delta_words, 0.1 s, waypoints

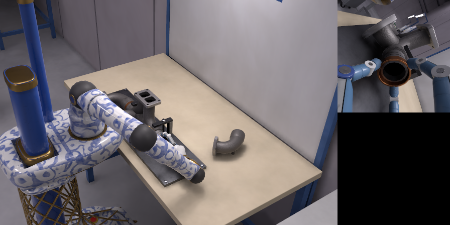R -3 1168 1415, -52 3 85, 72 -51 46, 53, tips 0 -33 146, 29 17 146, -31 18 146. Base. Camera 1231, 1 58 81, 100 -2 0

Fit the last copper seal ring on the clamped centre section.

R left 5 away 9 ccw 1 close 15t500523491i470483486m530482485 B500500500
